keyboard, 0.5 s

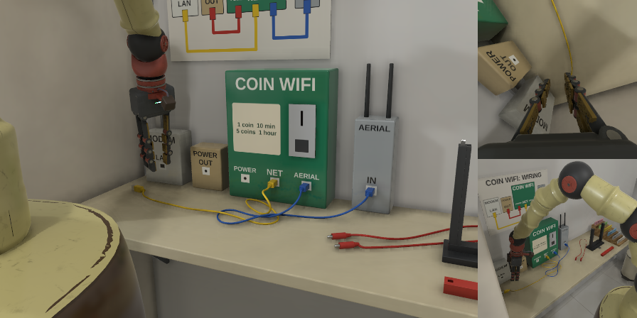R -204 255 998, -4 98 21, -79 10 -60, 33. Camera 350, -1 25 97, 100 3 0

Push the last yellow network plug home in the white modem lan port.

> a51 f15 w24 i8 q14 j14
